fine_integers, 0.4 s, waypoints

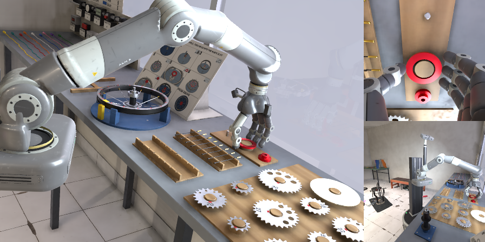R 723 251 37, 3 2 -100, 89 45 4, 70, tips 0 -48 176, 30 43 178, 0 45 178, -30 43 178. Base. Camera 232 -864 552, 21 90 -38, 98 -16 15
72281,25070,3652,16364,26589,460,6973,0,-4821,17632,3034,4303,17802,0,4482,17817,-3034,4317,17809,0,0,0

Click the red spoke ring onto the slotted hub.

72285,25071,3656,16312,26623,456,5167,0,-2625,17118,3034,3297,17600,0,3236,17615,-3034,3322,17607,-5,0,5
